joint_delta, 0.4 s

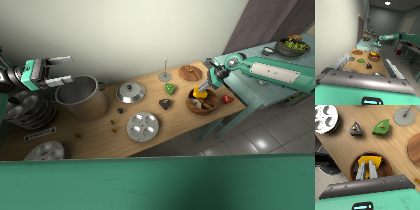R joints 86 61 -98 103 -76 59 -44, 575 -265 142, 6 45 -89, 99 -16 -2, 12. L joints 0 56 18 119 130 -59 127, 487 317 363, 37 -92 -7, -93 -37 -1, 110. Torso joints 619. Camera 125 -2 639, 57 -2 -82, -3 -100 0

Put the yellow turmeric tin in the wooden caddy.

R473429535316594672095488 L500500501500500500500500
